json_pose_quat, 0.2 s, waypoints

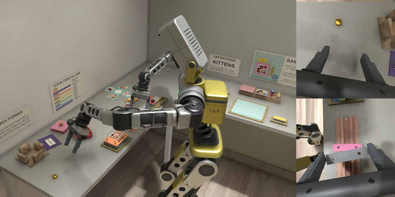R 342 -187 89, 12 48 -87, 97 -24 0, 88. L 621 222 103, 36 43 -83, 76 -65 0, 66. Base. Camera 142 1226 1007, 9 -86 -50, -99 -11 3
{"right": {"position": [0.342, -0.187, 0.089], "rotation": [0.159, -0.761, -0.595, -0.203], "gripper": 0.088}, "left": {"position": [0.621, 0.222, 0.103], "rotation": [0.126, -0.867, -0.402, -0.267], "gripper": 0.066}, "base": [0.000, 0.000, 0.000]}

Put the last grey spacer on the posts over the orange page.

{"right": {"position": [0.360, -0.143, 0.103], "rotation": [0.156, -0.769, -0.585, -0.205], "gripper": 0.085}, "left": {"position": [0.622, 0.222, 0.102]}}
